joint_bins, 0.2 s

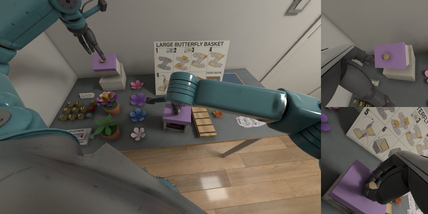R joints 95 -5 -92 99 -128 92 -94, 426 117 132, -3 -9 -100, 96 28 -5, 14, tips 15 30 124, 21 58 126, 4 59 125. L joints 81 87 -46 118 64 -113 97, 409 508 285, 12 -9 -99, -22 -97 6, 96, tips 15 12 123, 21 -106 124, 4 -106 125. Torso joints 263. Base. Camera 150 38 510, 52 31 -79, 51 -86 0

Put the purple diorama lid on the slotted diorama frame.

127 131 127 133 125 127 131 0 128 128 128 128 128 128 128 128 128 128 128 128 128 128 128 128 255 128 128 128 128 128 128 128 128 128 128 128 128 128
